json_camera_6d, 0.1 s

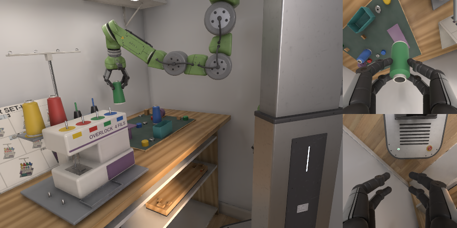R 504 224 1228, 7 96 27, -97 13 -20, 40, tips 18 -28 146, 18 28 147, -18 28 147, -18 -28 147. L -264 -140 1095, -6 84 54, -90 19 -39, 29, tips 19 22 146, 18 -23 146, -18 -20 145, -18 20 145. Base. Camera 1236, -7 -96 -27
{"right": {"position": [0.504, 0.224, 1.228], "rotation": [0.224, 0.253, -0.941, -0.972, 0.127, -0.197], "gripper": 0.040, "thumb": [0.018, -0.028, 0.146], "index": [0.018, 0.028, 0.147], "middle": [-0.018, 0.028, 0.147], "ring": [-0.018, -0.028, 0.147]}, "left": {"position": [-0.264, -0.140, 1.095], "rotation": [0.432, 0.505, -0.747, -0.900, 0.187, -0.393], "gripper": 0.029, "thumb": [0.019, 0.022, 0.146], "index": [0.018, -0.023, 0.146], "middle": [-0.018, -0.020, 0.145], "ring": [-0.018, 0.020, 0.145]}, "base": [0.000, 0.000, 0.000]}

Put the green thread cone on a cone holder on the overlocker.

{"right": {"position": [0.504, 0.224, 1.228], "rotation": [0.224, 0.255, -0.941, -0.972, 0.128, -0.196], "gripper": 0.040, "thumb": [0.018, -0.028, 0.146], "index": [0.018, 0.028, 0.147], "middle": [-0.018, 0.028, 0.147], "ring": [-0.018, -0.028, 0.147]}, "left": {"position": [-0.273, -0.145, 1.037], "rotation": [0.537, 0.473, -0.698, -0.839, 0.211, -0.502], "gripper": 0.014, "thumb": [0.018, 0.009, 0.141], "index": [0.018, -0.002, 0.138], "middle": [-0.018, -0.004, 0.139], "ring": [-0.018, 0.003, 0.138]}, "base": [0.000, 0.000, 0.000]}
